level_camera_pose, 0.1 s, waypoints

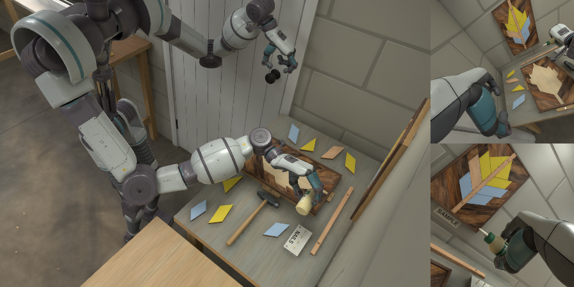R 338 882 592, 34 70 -63, 54 -69 -47, 37, tips 21 27 153, 30 84 154, 6 85 154. L 276 730 1110, 0 100 0, -89 0 46, 28, tips 24 -25 133, 25 -92 135, 8 -55 93. Base. Camera 1897, 2 73 69, 100 -3 0
R584721398534570437554431453037t500500500i500500500m500500500 L569683527500600500411500546028t500500500i500500500m500500500 B500500500

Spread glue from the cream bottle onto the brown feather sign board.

R587722402522568430568438461023t501517496i500489497m500494498 L569683527500600500411500546029i500501500m501500500 B499500500
